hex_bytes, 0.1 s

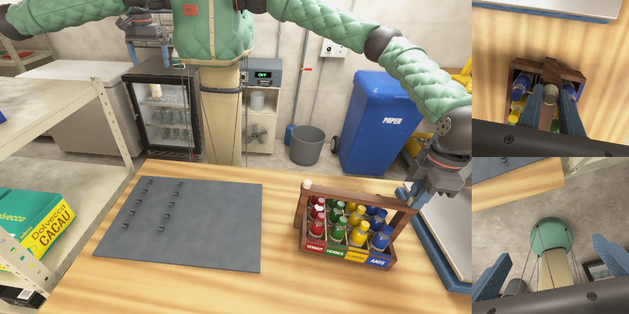R -308 245 855, 0 100 0, -98 0 18, 110. L 445 444 380, 0 100 0, -25 0 -97, 21. Base. Camera 643, 0 62 78, 100 1 0

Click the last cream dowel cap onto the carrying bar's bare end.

7FF8048008008008000007FF7FC8018047F87FF99C800800800
